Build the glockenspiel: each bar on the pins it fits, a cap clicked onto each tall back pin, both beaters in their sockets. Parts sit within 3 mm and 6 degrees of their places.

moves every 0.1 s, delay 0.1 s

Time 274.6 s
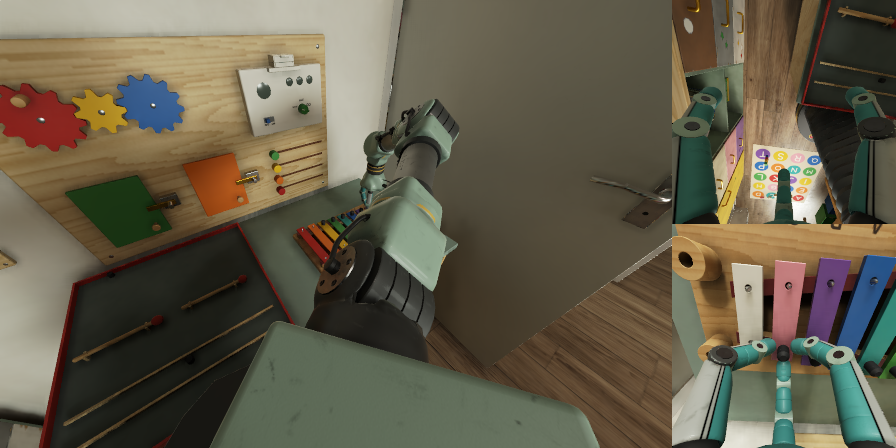C541 R530633428500600500402500483023t500480646i517509646m483509646e543540366 L356576238500600500526500597142t500582647i571459647m429459647e393522178 E425541

R500491499
R500487499
R500486499
hold
hold
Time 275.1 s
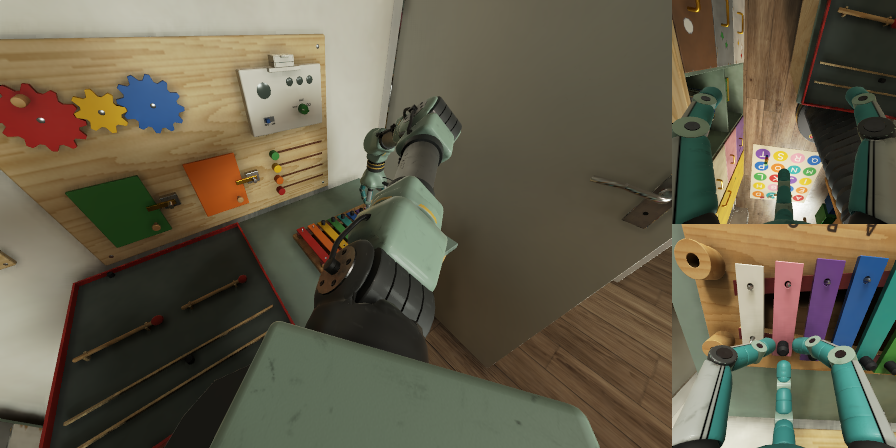C541 R530629428500600500402500483024t500480646i517510647m483510646e544538366 L356576238500600500526500597142t500582647i571459647m429459647e393522178 E425541

hold
R501498499
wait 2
Rt500505500i496498500m504498500
hold
Rt500505500i495498500
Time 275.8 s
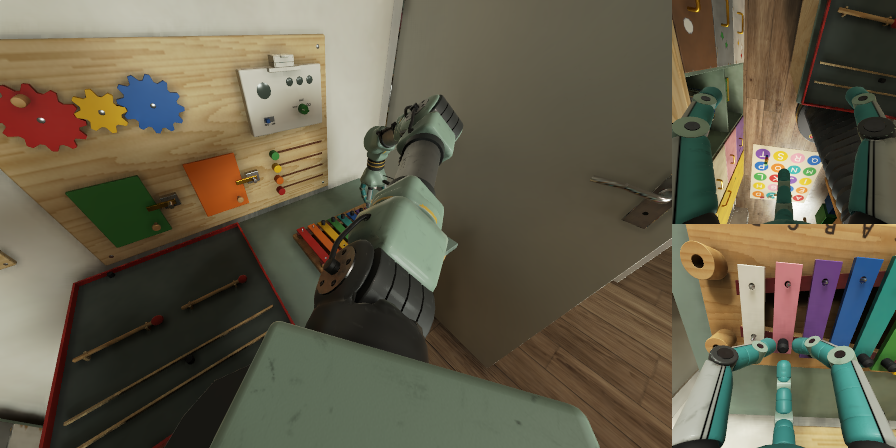C541 R530629428500600500402500483018t500483647i515509647m485509646e544538366 L356576238500600500526500597142t500582647i571459647m429459647e393522178 E425541

Rt500505500i495497500m504498500
Rt500505500i495497500m504498500
Rt500505500i495497500
Rt500505500i495497500m504498500
Rt500505500i495497500m504498500
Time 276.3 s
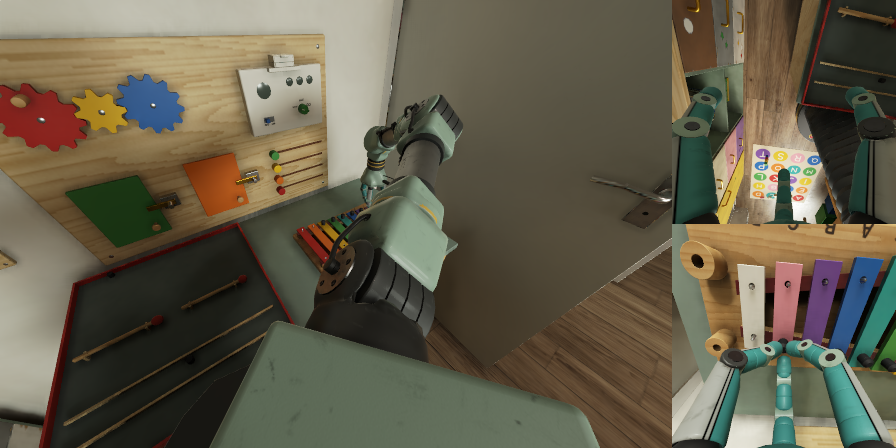C541 R530629428500600500402500483005t500491647i509505647m490506646e544538366 L356576238500600500526500597142t500582647i571459647m429459647e393522178 E425541

Rt500505500i495497500m504498500
Rt500504500m504497500
R500500499m504497500
R500503499t500504498i495497497m503498498
R500507499t500506497i493495496m505497497
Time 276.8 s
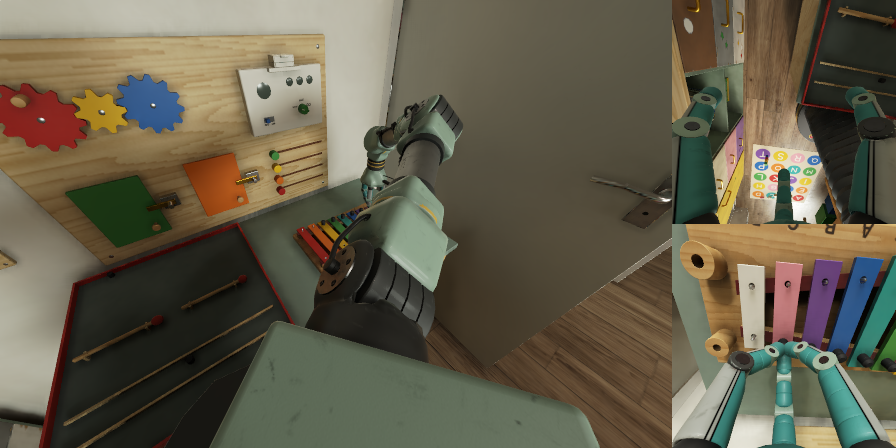C541 R530629428500600500402500483000t500493648i507504648m493504648e544538366 L356576238500600500526500597142t500582647i571459647m429459647e393522178 E425541

R500510499t500509496i489493494m508495495
R500513498t500508496i489493494
R500517498
R500518498
R499518498
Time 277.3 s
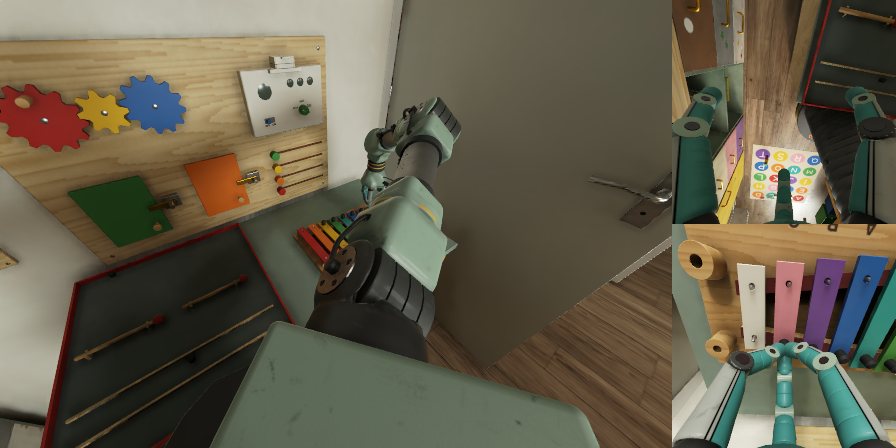C541 R531630429499600501401499483000t500494647i506505648m492505647e544540368 L356576239500600500526500597142t500582647i571459647m429459647e394522180 E425541

R499514498
R499507498
R499500498
R499492498
R499489498
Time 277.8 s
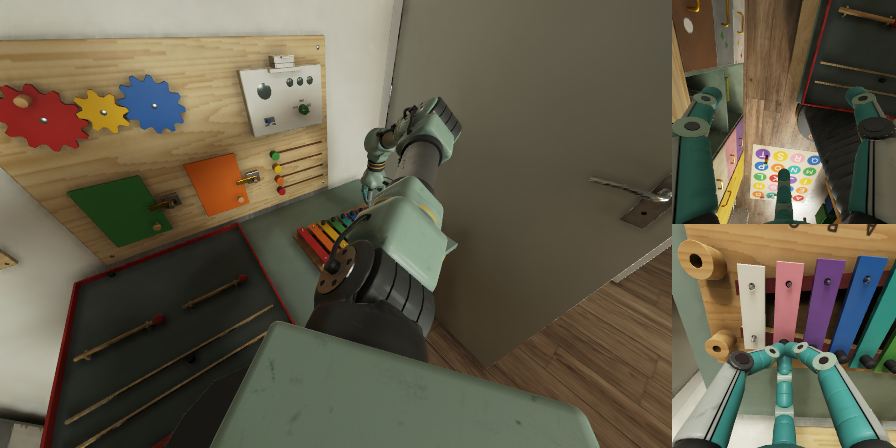C541 R530629428500600500402500483000t500494647i506505648m493505647e544539366 L356576239500600500526500597142t500582647i571459647m429459647e393522179 E425541

R500489498
Rt500508496i490493493m508495495
R501495498t500509496i489493493m510494495
Rt500510495i488492492m511494494
Rt500511495i487491491m512493493
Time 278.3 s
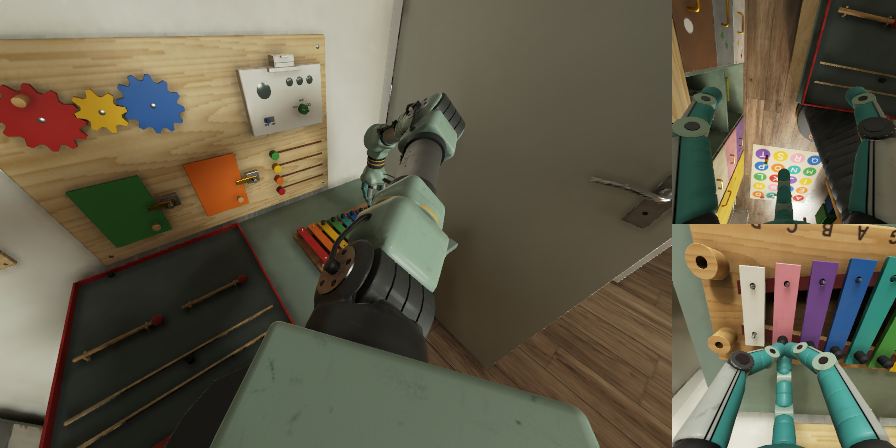C541 R530627428500600500402500483000t500494647i505504648m493504647e544537365 L356576238500600500526500597142t500582647i571459647m429459647e393522179 E425541

Rt500511494i486491490m513492492
Rt500512493i485490489m513492491
Rt500509495i489493493m509494494
R501497499t500504497i494496496m504497497
R501490499m504498497
R501481499
R501469499t500504498
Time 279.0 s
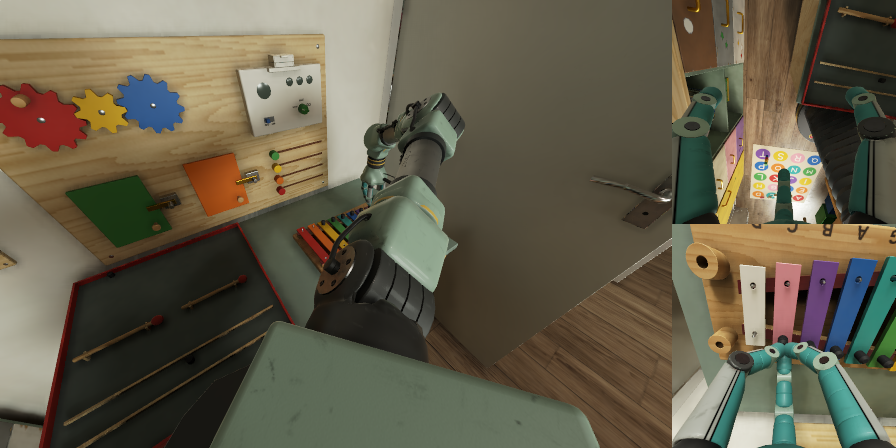C541 R530626428500600500402500483000t500494647i506504648m493504647e545536365 L356576238500600500526500597142t500582647i571459647m429459647e393522178 E425541

R500463498
R500464498i494496497
R500470498e505494496
R501481499i494497497e504500498
Ri494497496e502503500
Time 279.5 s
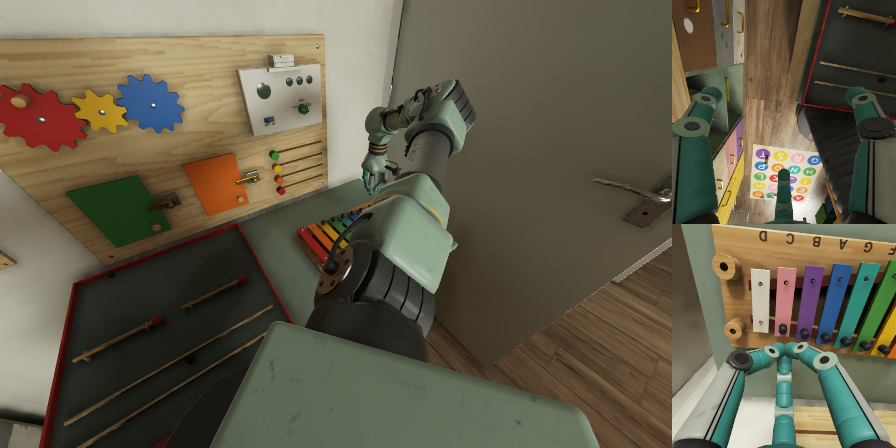C541 R530613428500600500402500483000t500494647i506505648m493505646e547531362 L356576238500600500526500597142t500582647i571459647m429459647e393522179 E425541

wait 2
Rm505497498
hold
R499499498
R493501496499499500500
R482504491497497500500t500503498
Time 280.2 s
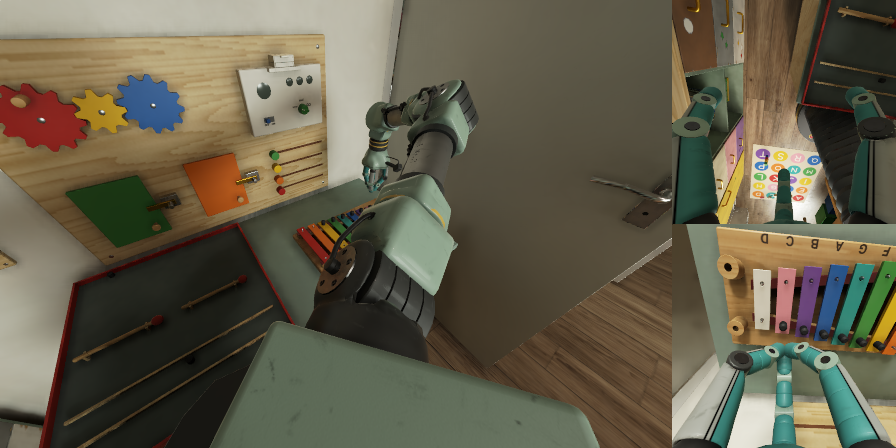C541 R530612428500600500402500483000t500494647i506505647m493505647e547532362 L356576238500600500526500597142t500582647i571459647m429459647e393522178 E425541

R467508483494495500500
R453512475491493500500e486512510
R441515466488491500500i495497497e482516512
R431516458486488499500e478521514
R426516449486486498500e474523516
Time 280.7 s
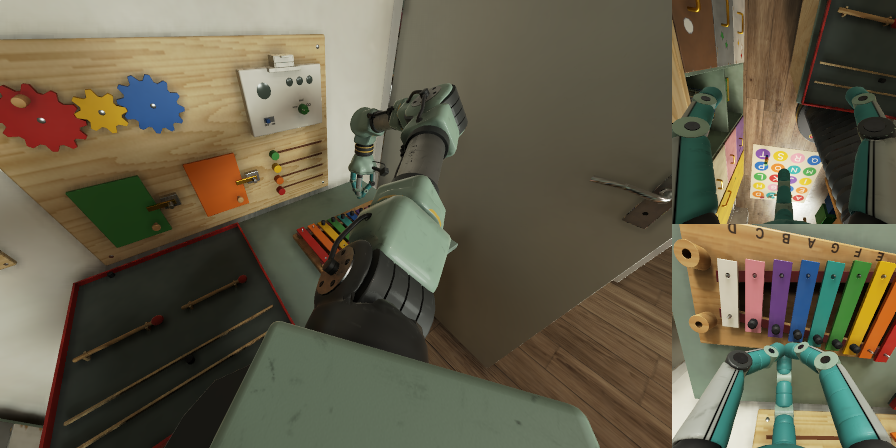C541 R513617419500599489403497474000t500493647i506505647m493504647e542535366 L356576238500600500526500597142t500582647i571459647m429459647e393522179 E425541

R423515441486483497500
R424512435487481496500
R428508431489480496500
R434504431492479496500
R442500433496479497500
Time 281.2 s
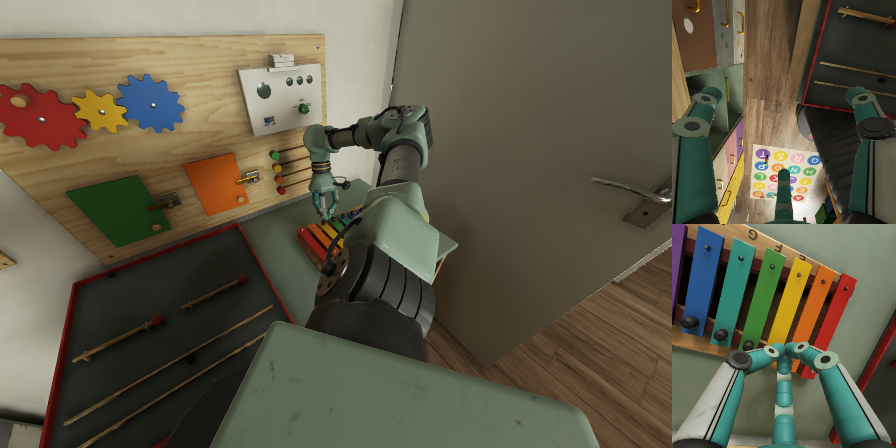C541 R483622394511595472412496452000t500493647i506505647m493504647e531547372 L356576238500600500526500597142t500582647i571459647m429459647e394522178 E425541

R449497438500480498500
R455494444504482501500
R461492451507484503500e476540503 Le500500503
R466490459509487506500e480540501
R472489465510489508500e483540499
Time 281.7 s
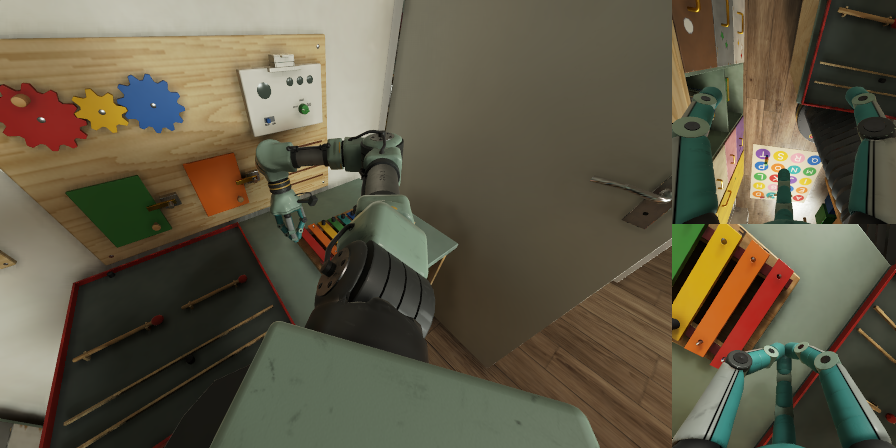C541 R463621371519596479429498430000t500493647i506505647m493504647e521561374 L356576238500600500526500597142t500582647i571459647m429459647e394522178 E425541

R476488472511492510500e486539497
R480487479511495511500e488534496
R484488484509497510500e490530496
R487489488508499510500e492525496
R491491491506500508500e493521496
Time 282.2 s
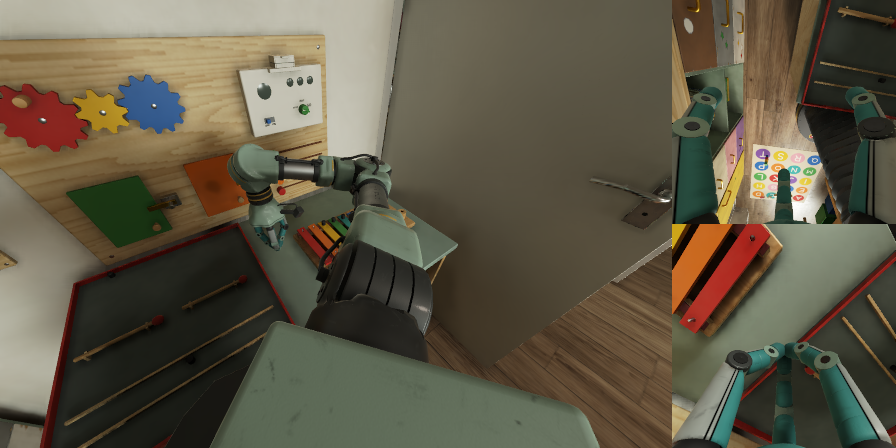C541 R453617361507600495436500423000t500493647i506505647m493504647e517574373 L356576238500600500526500597142t500582647i571459647m429459647e394522179 E425541

R494493494505500506500
hold
hold
hold
hold
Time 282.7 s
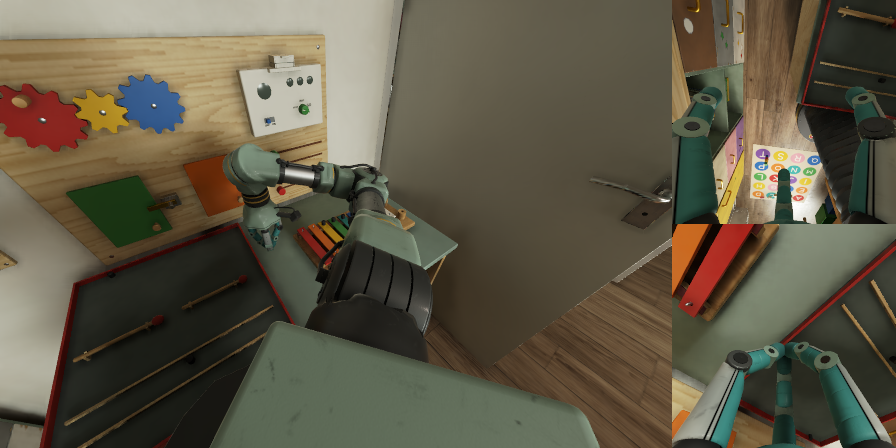C541 R451616360500600500436500423000t500493647i506505647m493504647e517577372 L356576238500600500526500597142t500582647i571459647m429459647e394522179 E425541

hold
hold
R502499499
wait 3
R495498488
R487498476
R478498459
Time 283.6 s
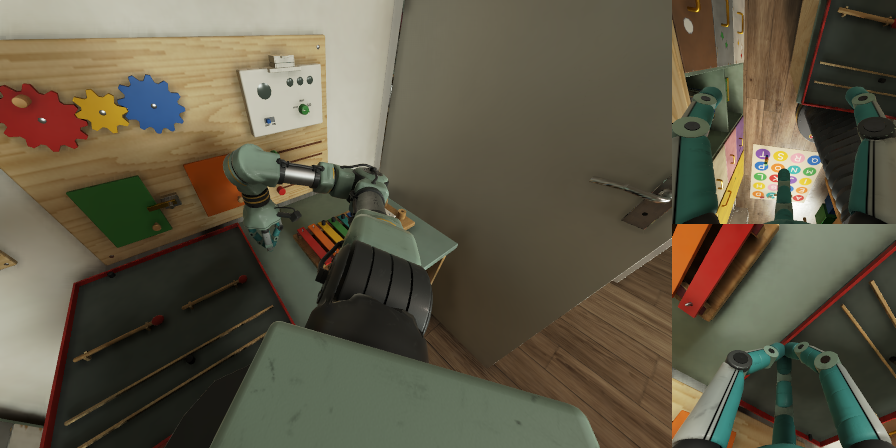C541 R450616358500600500436500423000t500493647i506505647m493504647e514577372 L356576238500600500526500597142t500582647i571459647m429459647e394522179 E425541

R471499449e451503500
R467499442e442500498
R466498439e438497496
R466498439e434497491
R466498439
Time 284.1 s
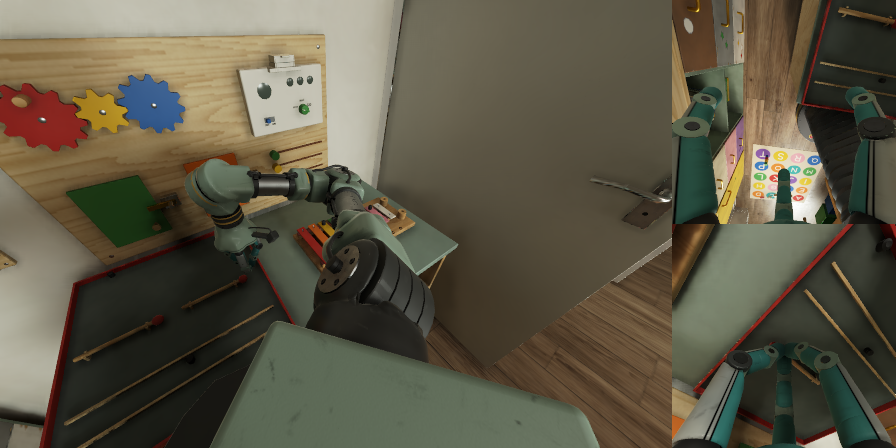C541 R438616337500600500436500423000t500493647i506505647m493504647e492577371 L356576238500600500526500597142t500582647i571459647m429459647e394522179 E425541

R466498439
R466498439e432498477
R466500440
R466503441
R469515445
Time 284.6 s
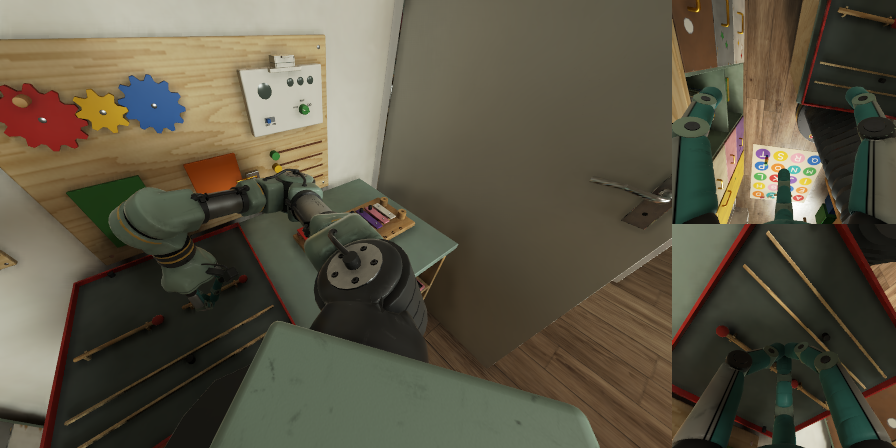C541 R424616313500600500436501423000t500493647i506505647m493504647e465576362 L356576238500600500526500597142t500582647i571459647m429459647e394522179 E425541

R473528451
R481538465e476539469
R489541478
R496532490
R499521496
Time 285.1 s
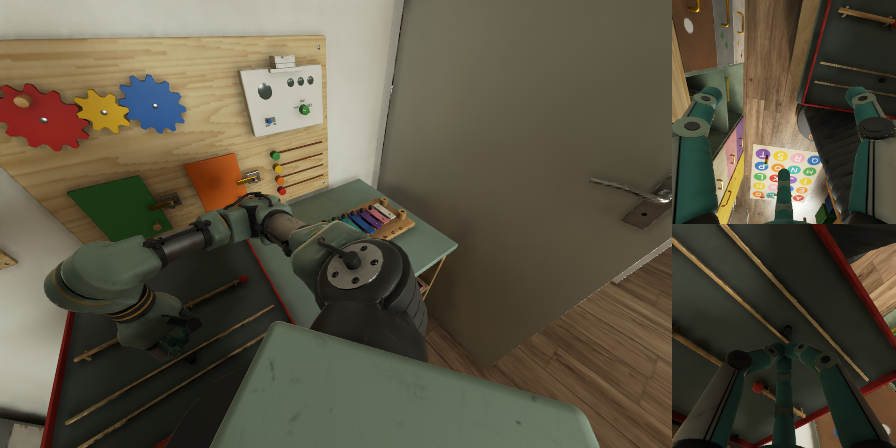C541 R414629297501600500436501423000t500493647i506505647m493504647e455588351 L356576238500600500526500597142t500582647i571459647m429459647e394522179 E425541

R500510499
R501504499
hold
R501500499
hold
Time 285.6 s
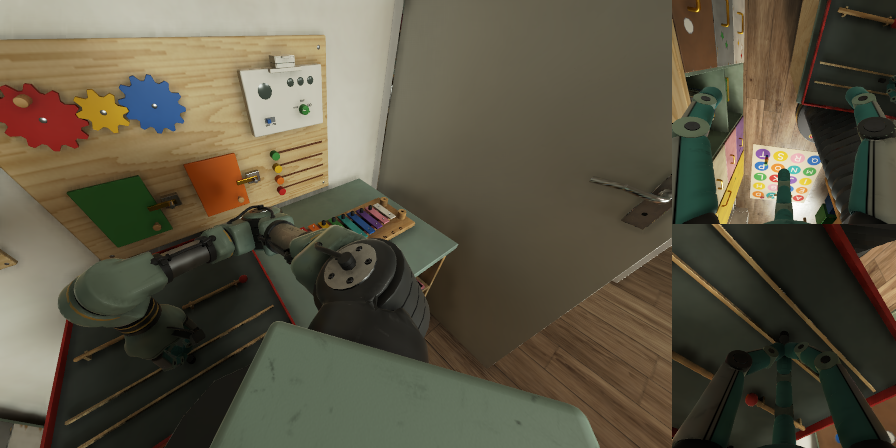C541 R414633296500600500436500423000t500493647i506505647m493504647e456591350 L356576238500600500526500597142t500582647i571459647m429459647e394522179 E425541

hold
Ri495498497
hold
R501503499
R500512499
R500518498
R500518498
R500512498
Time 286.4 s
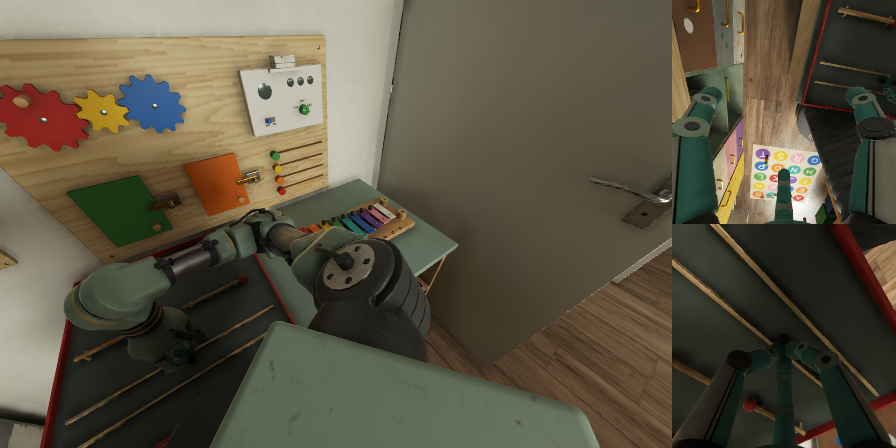C541 R414637296500600500436500423000t500493647i506505647m493504647e457595349 L356576238500600500526500597142t500582647i571459647m429459647e394522179 E425541

R500507498
R498503496
R496501494t500505497i492495496m507496496
R495501492t500507497i490494495m508495496e494507491
R494501491
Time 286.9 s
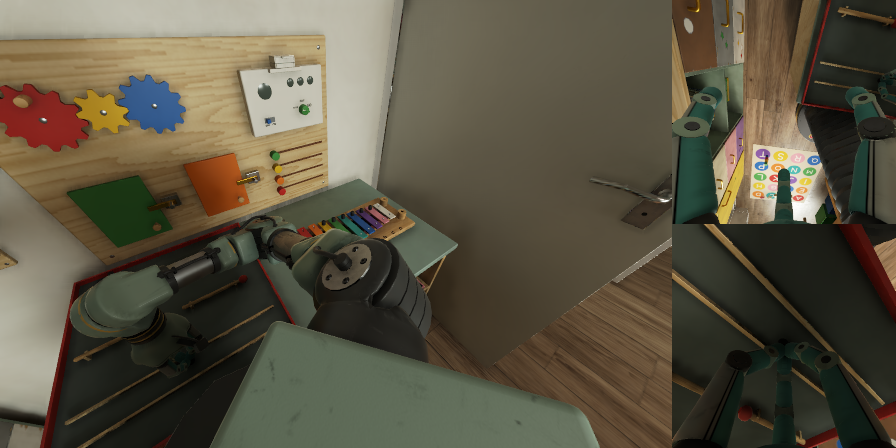C541 R413640295500600500436500423000t500493646i506505647m493504647e456597347 L356576238500600500526500597142t500582647i571459647m429459647e394522179 E425541

R495501491
R495501492t500507497i490494495
R496501494
hold
Rt500508497i490493494
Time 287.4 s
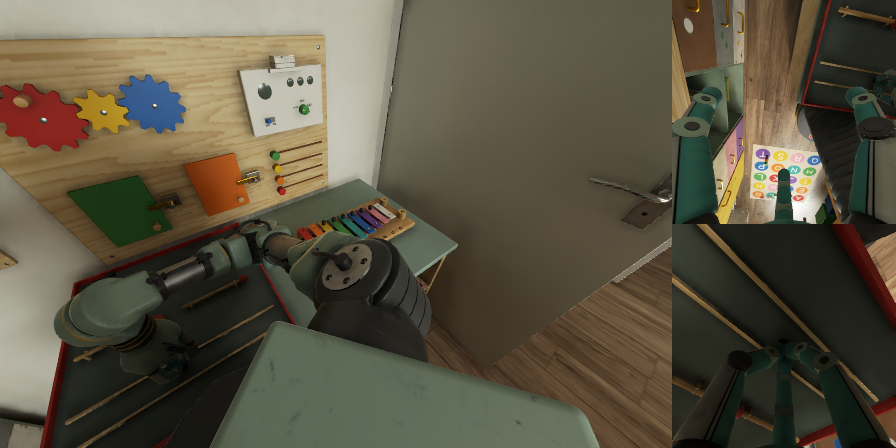C541 R410640292500600500436500423000t500494647i506504648m493504647e454597345 L356576239500600500526500597142t500582647i571459647m429459647e394522179 E425541

hold
hold
Rm508495495
hold
R502497499t500502498i495496496m504498497
R502493499t500493499i505501498m496502499
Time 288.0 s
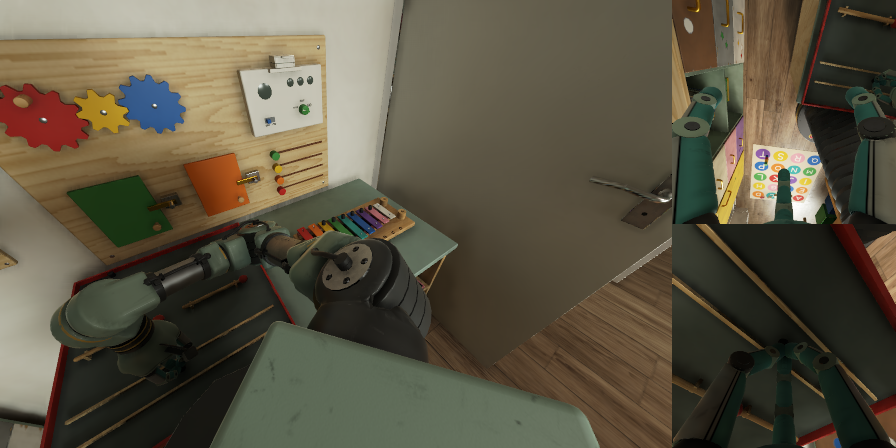C541 R410640292500600500436500423000t500494647i506505648m493504647e453597344 L356576239500600500526500597142t500582647i571459647m429459647e394522179 E425541

R502491499t500487500i511505499m490505500
R501491500t500487500i511505499
hold
Rm496502500
Rt500499500
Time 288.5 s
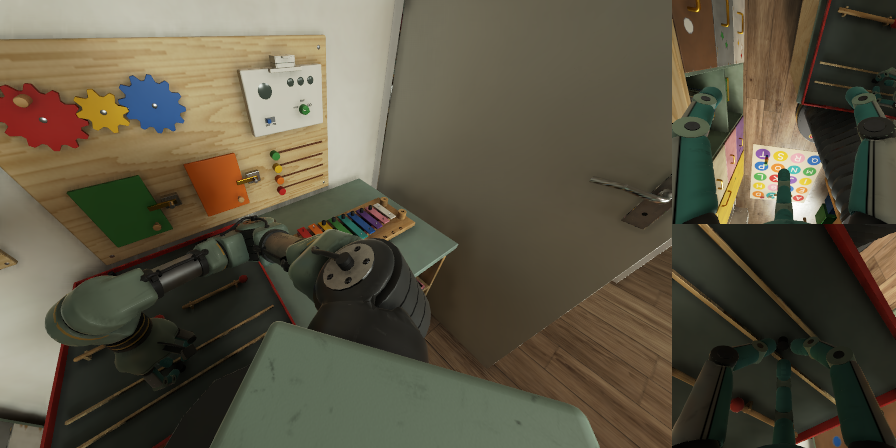C541 R411637292500600500436500423023t500480647i517509646m483509647e453595345 L356576238500600500526500597142t500582647i571459647m429459647e394522179 E425541

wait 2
R500500499500496500500
R500502499500491500500
R500504499500485500500
R500506500500482500500
R500508500500483500500e505516493
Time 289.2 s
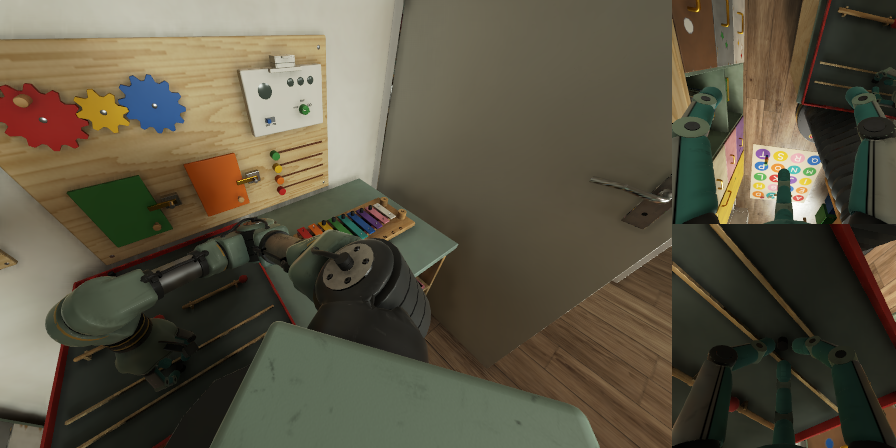C541 R410638292500600500444500417024t500480647i517510646m482510647e453597344 L356576238500600500526500597142t500582647i571459647m429459647e394522179 E425541

R501510500500486500500
R501510499
R501509499500496501500
hold
hold
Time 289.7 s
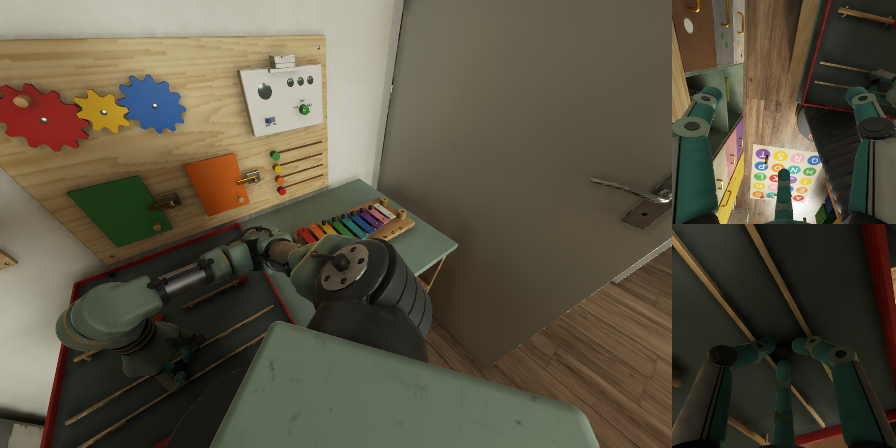C541 R410643292500600500458500409024t500480647i517510646m482510647e455602342 L356576238500600500526500597142t500582647i571459647m429459647e394522179 E425541

hold
hold
Rt500506500i496498500m504498500
hold
Rm504498500
Rt500506500i496498500m505498500
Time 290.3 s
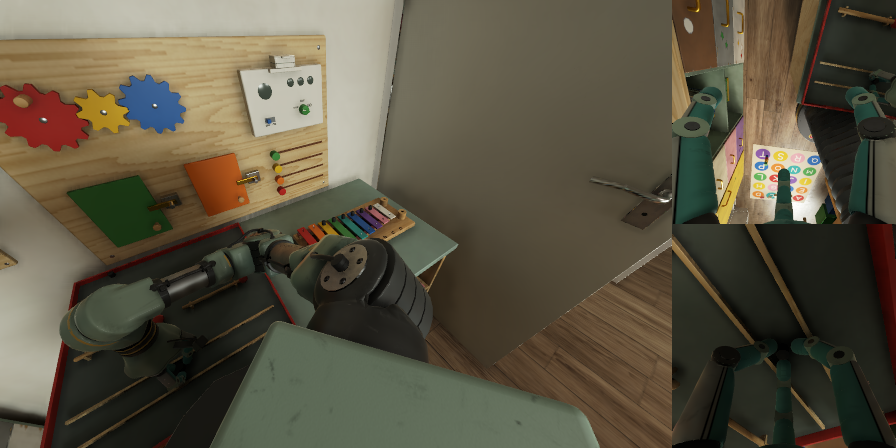C541 R410643292500600500458500409017t500485647i514508646m485508647e456602342 L356576238500600500526500597142t500582647i571459647m429459647e394522179 E425541

Rt500505500i496498500m505498500
Rt500506500i496498500m505497500
Rt500504498i495497497m505497497
Rt500509494i488493492m512492492
Rt500515490i481489487m519488486
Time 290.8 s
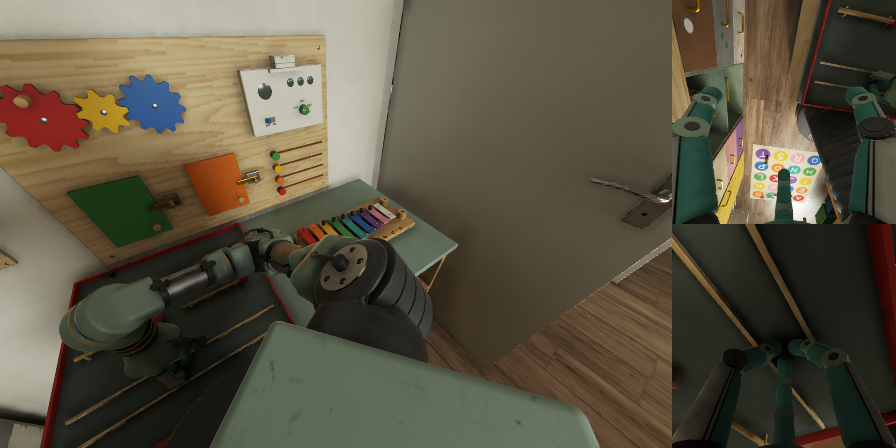C541 R410643292500600500458500409011t500488648i512507647m488508648e456602342 L356576238500600500526500597142t500582647i571459647m429459647e394522179 E425541

Rt500516490i481489487m520488486
hold
Rt500515492
Rt500514492
hold
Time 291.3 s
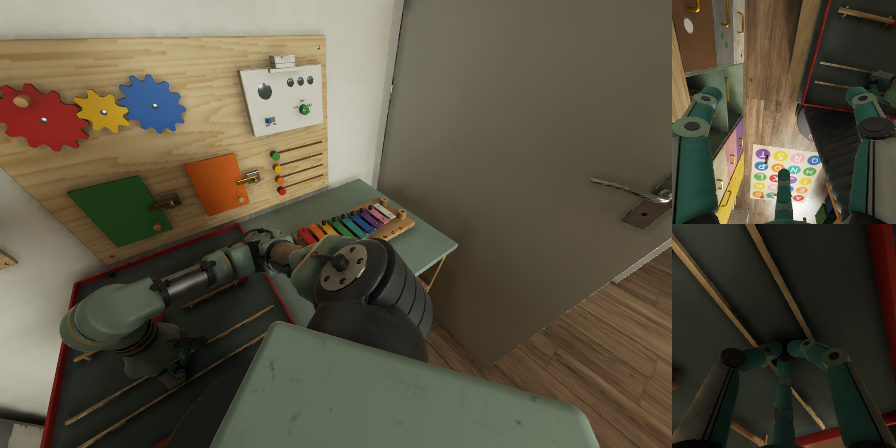C541 R410643292500600500458500409009t500489646i511506646m488507646e456602342 L356576238500600500526500597142t500582647i571459647m429459647e394522179 E425541

hold
R501485500
R503470502
R508452508e490459519
R517444516e497451527
R528449529e514456535
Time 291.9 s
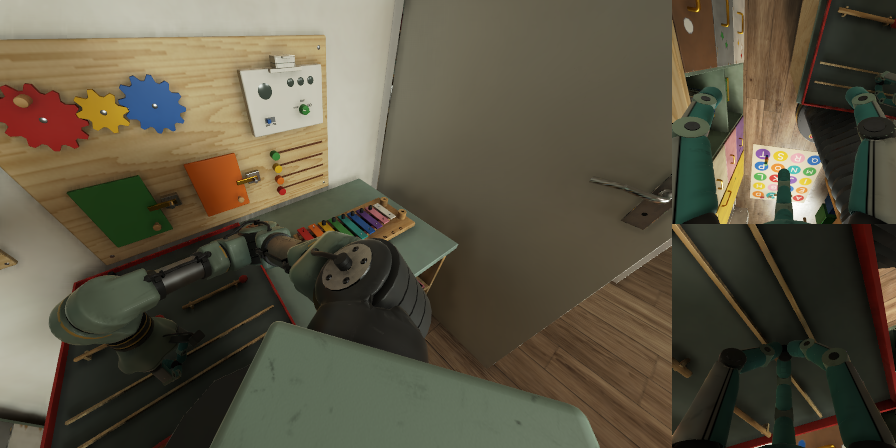C541 R411634293499600500458500409009t500489646i511506646m488507646e453592348 L356576238500600500526500597142t500582647i571459647m429459647e394522179 E425541

R538460539e532465540
R546477547500501499500e550479541
R549488551e561488539
R550495553e569493535
R551498553500501499500e575494531
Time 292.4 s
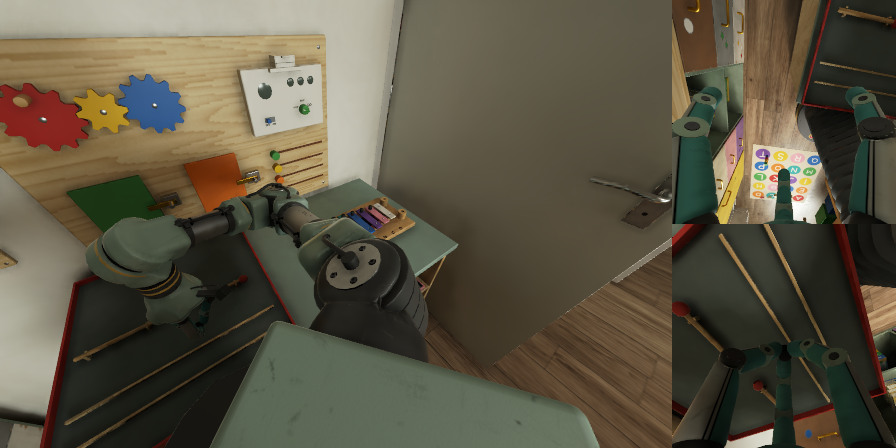C541 R427621310499600500457499410009t500489646i511506646m488507646e473581364 L356576238500600500526500597142t500582647i571459647m429459647e394522179 E425541

R551499553
R551499553501501500500
R550499552501501500500
R550499552501501500500
R550499552500501499500
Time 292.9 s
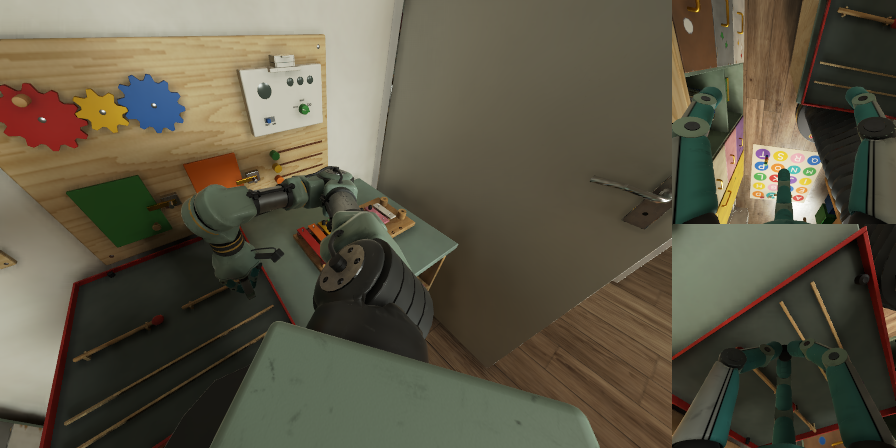C541 R447621332500600500456499410009t500489646i511506646m488507646e507573373 L356576238500600500526500597142t500582647i571459647m429459647e394522179 E425541

R550498552500501499500
R549497553
R549497553501500501500
R549497554
R550497554501501501500i481490488m520490487
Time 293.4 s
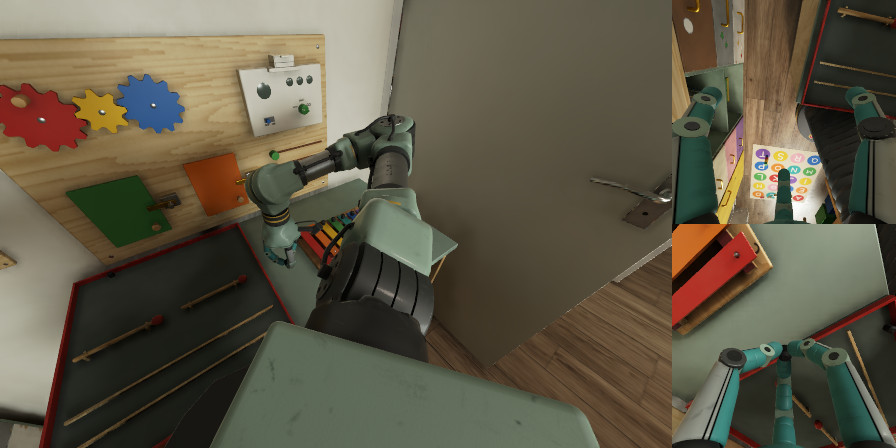C541 R467621354501600499454500411009t500489646i511506646m488507646e534536369 L356576238500600500526500597142t500582647i571459647m429459647e394522179 E425541

R550497554
R551498553e531476479
R551498552500501500500
R551499552
R550498552
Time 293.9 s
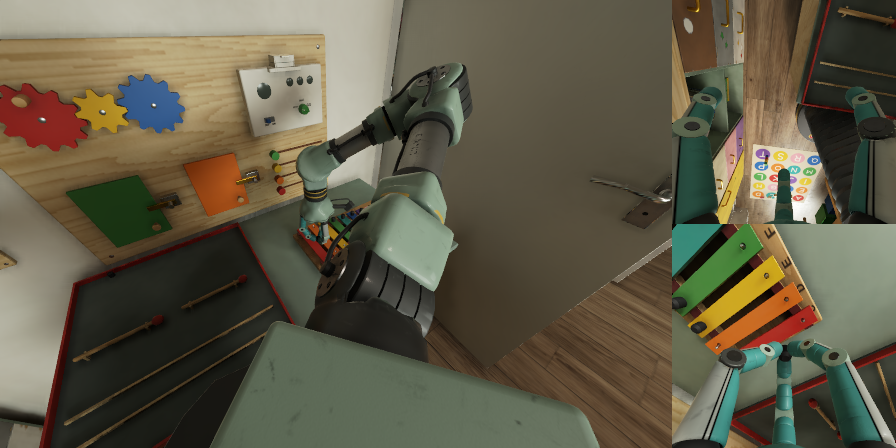C541 R488621377500600500453500412009t500489646i511507646m489507646e547524360 L356576238500600500526500597142t500582647i571459647m429459647e394522179 E425541

R550498552
R550498552501501500500
R550499552
R551499553
R551498553
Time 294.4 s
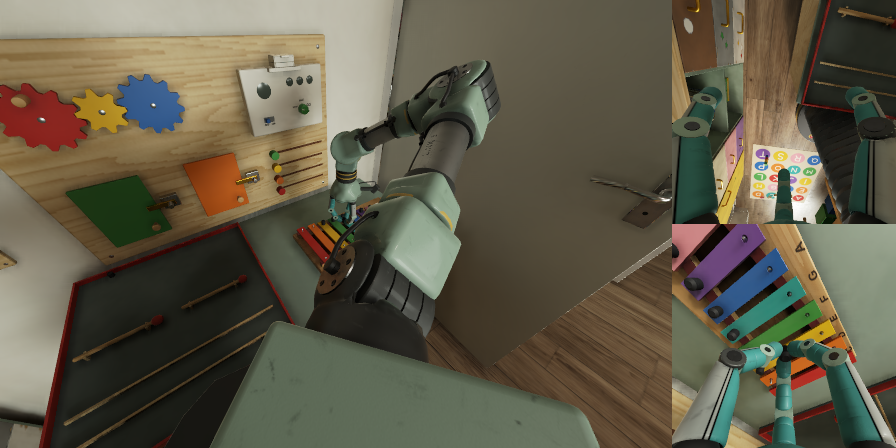C541 R508621399500600500452500412009t500489646i511507646m488506646e553526357 L356576238500600500526500597142t500582647i571459647m429459647e394522179 E425541

R550498553500501500500t500513493m521491487
R550498552
R550499552
R549500551501501500500
R543508544
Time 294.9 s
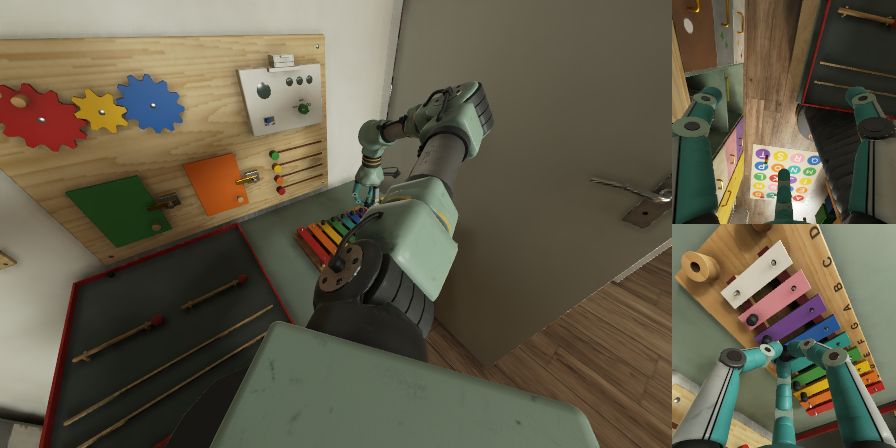C541 R528621421499600499451499413009t500489646i511507646m488506646e551535361 L356576238500600500526500597142t500582647i571459647m429459647e393522179 E425541

R534517534
R521519521
R511516510
R504509503
Rm522492486
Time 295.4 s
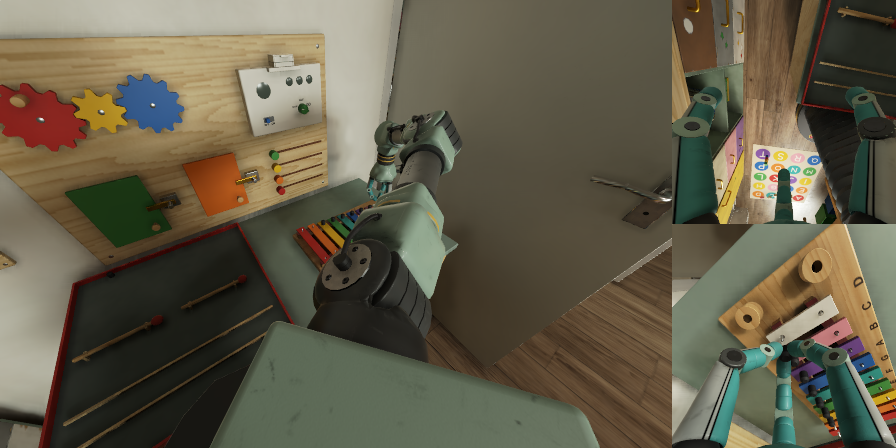C541 R539627432499600499450499413009t500489646i511507646m488506646e546545366 L356576238500600500526500597142t500582647i571459647m429459647e393522178 E425541

R500501499
hold
hold
hold
hold
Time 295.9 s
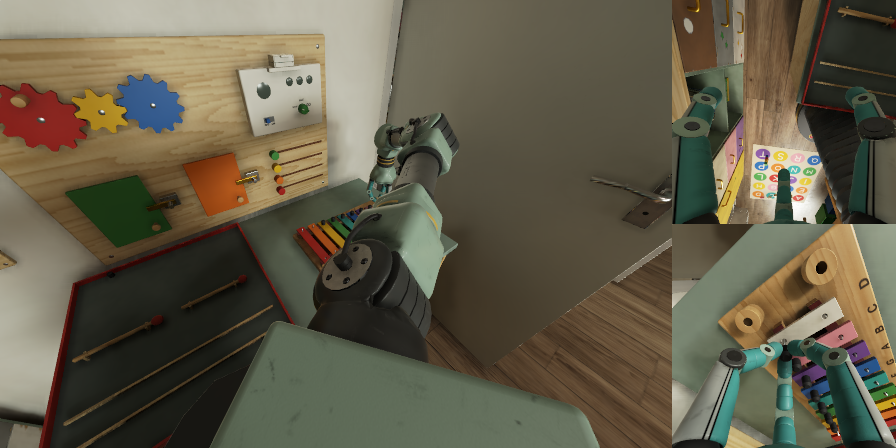C541 R539628433500600500450499413009t500489646i512506646m490507646e545546366 L356576238500600500526500597142t500582647i571459647m429459647e393522178 E425541

hold
hold
Ri479491487m520490487
hold
hold
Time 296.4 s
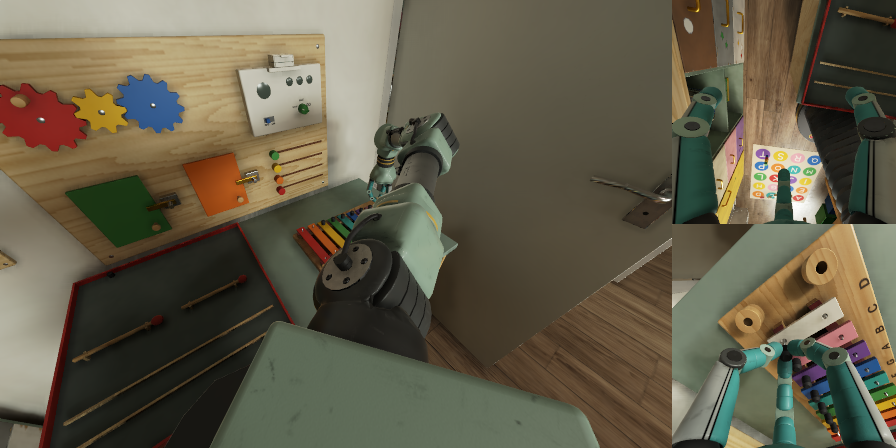C541 R539628433500600500450500413009t500489646i512506646m489507646e545546366 L356576238500600500526500597142t500582647i571459647m429459647e393522178 E425541

R501499499
R501501499
R501503500
R501505500
R501506500
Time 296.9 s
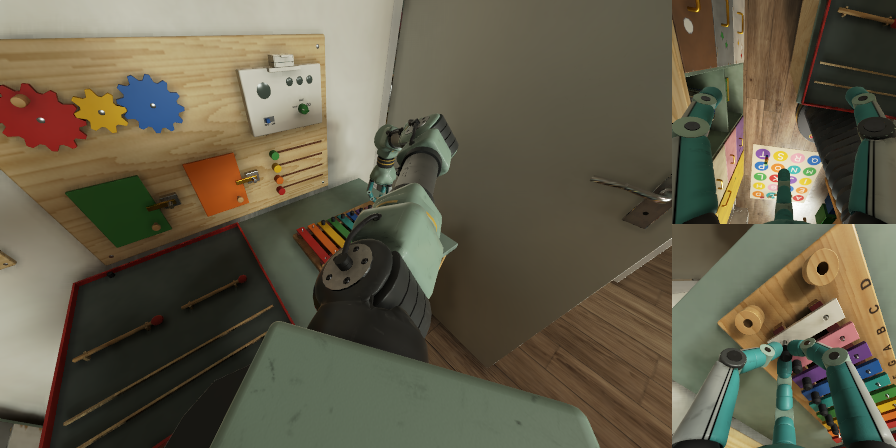C541 R539630433500600500450500413009t500489646i512506646m489507646e545547367 L356576238500600500526500597142t500582647i571459647m429459647e393522178 E425541

R501506499
R501505499
R500503499
R500501499
Ri478492486m520491487
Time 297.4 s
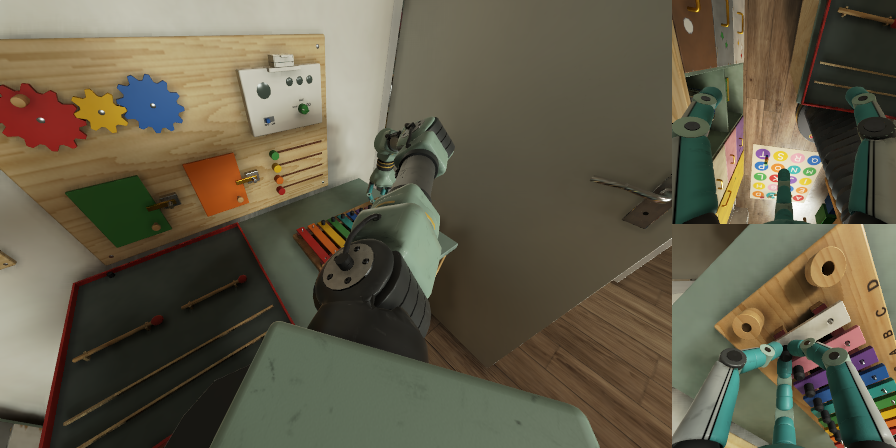C541 R539632433500600500450500413009t500489646i512506646m489507646e544548367 L356576238500600500526500597142t500582647i571459647m429459647e393522178 E425541

hold
hold
Rt500506497i489495494m511495494
Rt500499500i500499500m501500500
Rt500498500i501500500m499501500
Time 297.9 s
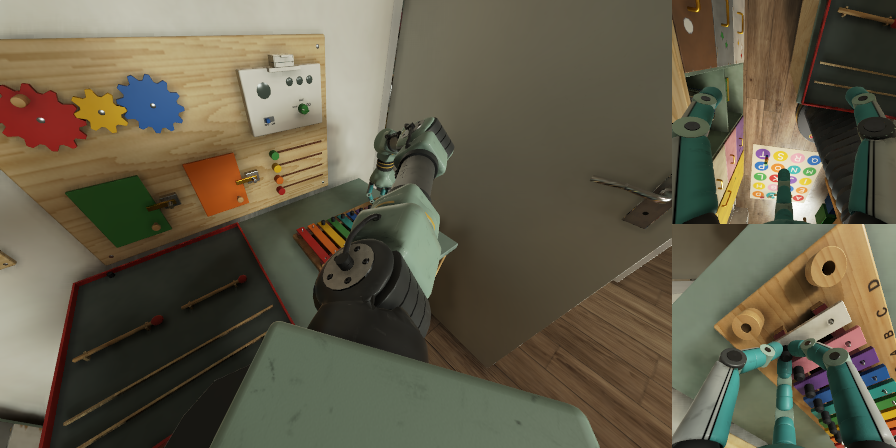C541 R539632433500600500450500413010t500489646i513507646m489507646e544548367 L356576238500600500526500597142t500582647i571459647m429459647e393522178 E425541

Rt500497500i502501500m498501500
Rt500497500i503502500m497502500
Rt500494500i504503500m496502500
Rm496502500
Rt500496500i501501500
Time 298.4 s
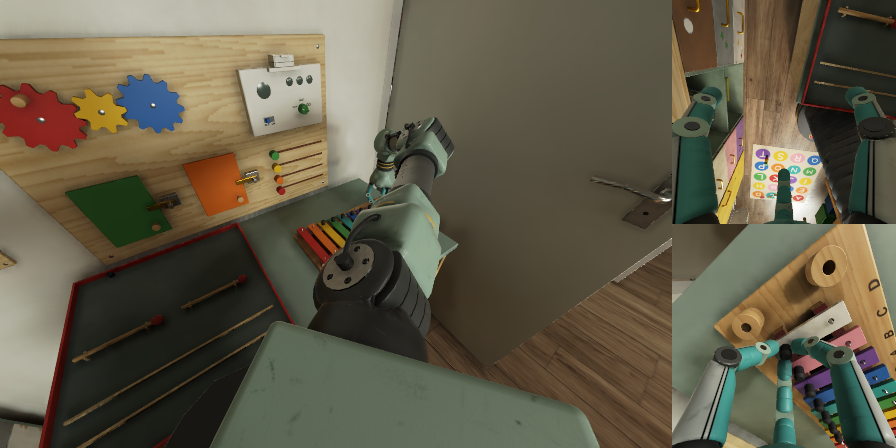C541 R539632433500600500450500413021t500482646i517510646m484510646e544548367 L356576238500600500526500597142t500582647i571459647m429459647e393522178 E425541

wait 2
R501497498
R500493498
R500489497
R499486497
R499487497
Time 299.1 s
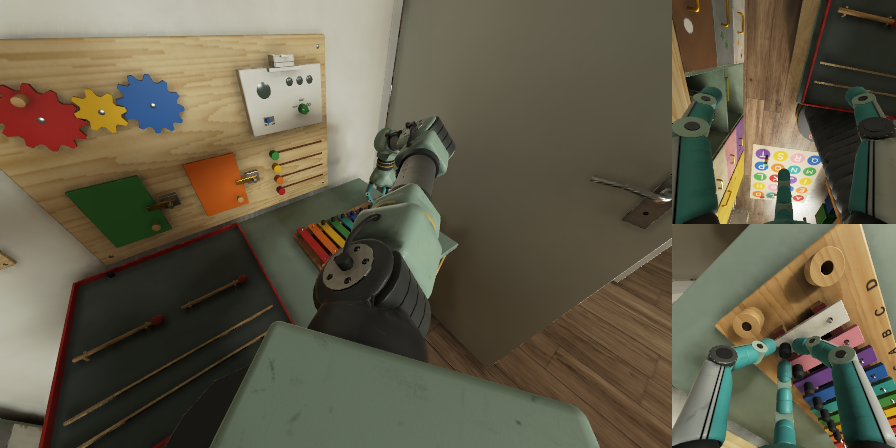C541 R539630433500600500450500413023t500481646i517510646m483510646e545547366 L356576238500600500526500597142t500582647i571459647m429459647e393522178 E425541

hold
hold
hold
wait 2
Rt500503500i497498500m503498500
Ri496498500
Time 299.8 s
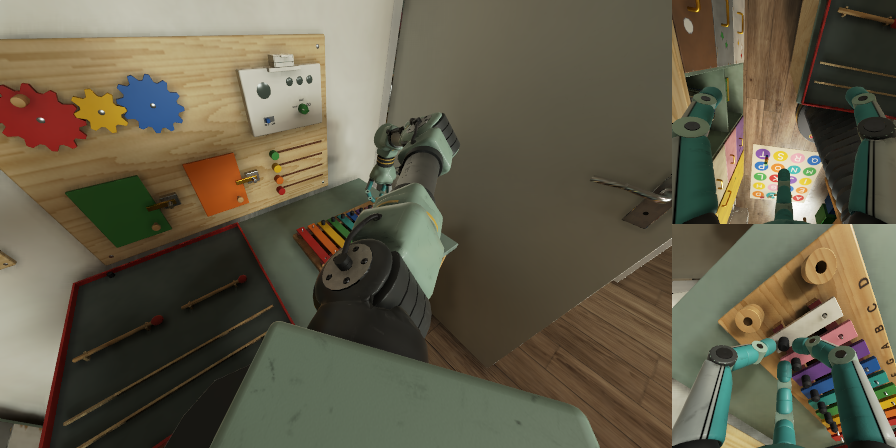C541 R539628432500600500450500413023t500481646i517509646m483510646e546546366 L356576238500600500526500597142t500582647i571459647m429459647e393522178 E425541

Rt500504500m503498500
Rt500504500i496498500m504497500
Ri496498500
Rt500504500i496498500m504498500
Rt500504501i496498500m504498500
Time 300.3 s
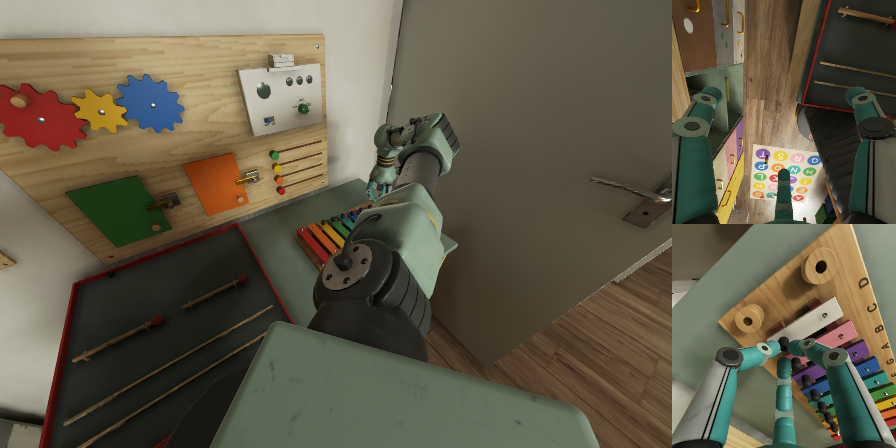C541 R539628432500600500450500413011t500487646i511506647m488507646e546546366 L356576238500600500526500597142t500582647i571459647m429459647e393522178 E425541

Ri496498500m504498500
Rt500504500i496497500m504497500
Rt500505500i496497500m504497500
Rt500505500i496497500m504497500
R501502498t500502499i498499499m501499499
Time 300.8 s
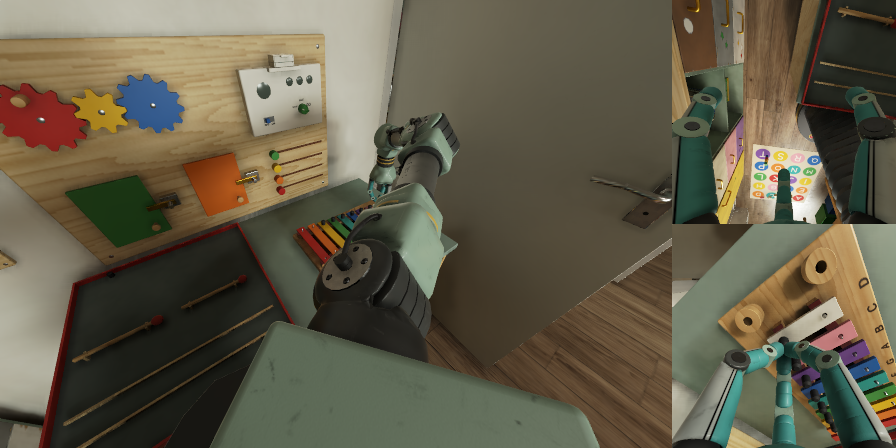C541 R539628432500600500450500413000t500492647i507504647m492504647e546546366 L356576238500600500526500597142t500582647i571459647m429459647e393522178 E425541

R501505498t500505498i493496497m506497497
R501509498t500505497i493496496m507496496
R501510499t500508497i490494495m509495496
R500513499500500499500m510494495
R500515499t500508496i489493494m511494494
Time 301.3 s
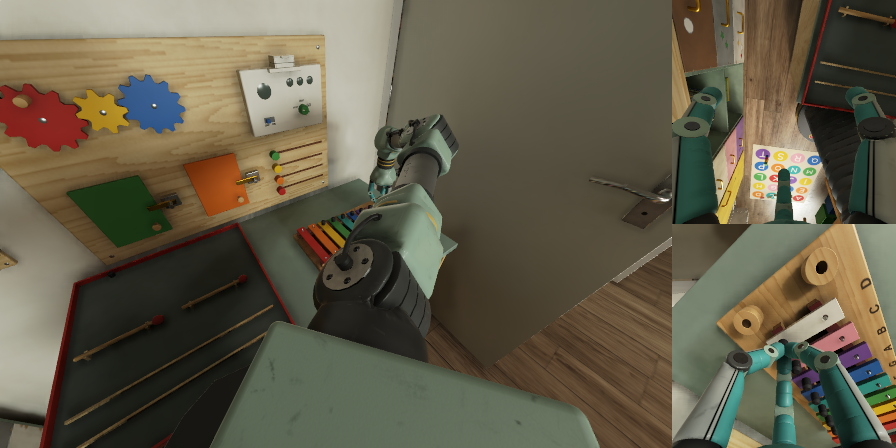C541 R539630433500600501450500414000t500493647i506505648m493505647e545547367 L356576239500600500526500597142t500582647i571459647m429459647e394522180 E425541

R499516499t500509496i488492493m512492493
R499514499t500509495i487491492m513492492
R499508499t500510495i486491491m514491491
R499501499t500511494i485490490m515490490
R499493499t500512493i484490489m516490489
